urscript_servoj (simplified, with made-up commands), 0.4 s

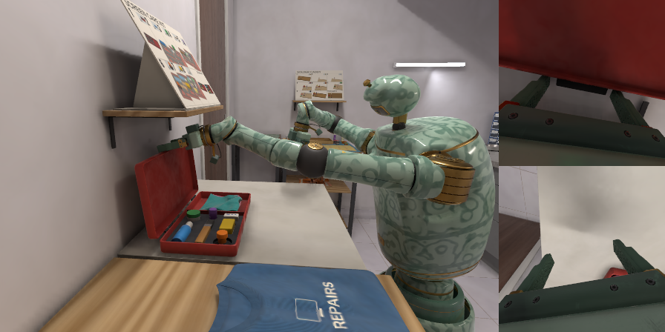R joints 134 70 -91 127 141 -120 70, 465 -303 163, 22 -1 -98, -44 89 -11, 100. L joints 112 -2 -73 34 38 -52 68, 890 65 269, 97 1 -24, -1 100 0, 101. Torso joints 156. Base. Camera 533 934 427, 10 -96 -24, -99 -10 1
right: servoj([2.3421, 1.2215, -1.5899, 2.2081, 2.4577, -2.0867, 1.2292])
right: rq_move(22)
left: servoj([1.9581, -0.0295, -1.2771, 0.5994, 0.6618, -0.9024, 1.1868])
left: rq_move(20)
set_torso([0.156])
set_base([0.000, 0.000, 0.0000])

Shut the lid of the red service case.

right: servoj([2.3759, 1.2583, -1.6096, 2.2109, 2.5165, -2.1360, 1.2877])
left: servoj([1.9585, -0.0291, -1.2765, 0.6021, 0.6622, -0.9058, 1.1886])
set_base([0.000, 0.000, -0.0004])
